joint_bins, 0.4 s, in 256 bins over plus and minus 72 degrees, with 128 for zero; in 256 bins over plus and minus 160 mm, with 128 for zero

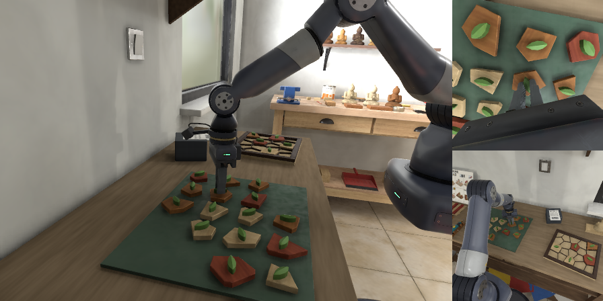R joints -16 60 65 0 55 -11, 597 153 36, 0 0 -100, 46 -89 0, 12. Torso joints 535. Base. Camera 424 788 344, 24 -92 -30, -96 -26 5

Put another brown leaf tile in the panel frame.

131 121 130 128 134 135 0 128 128 128 128
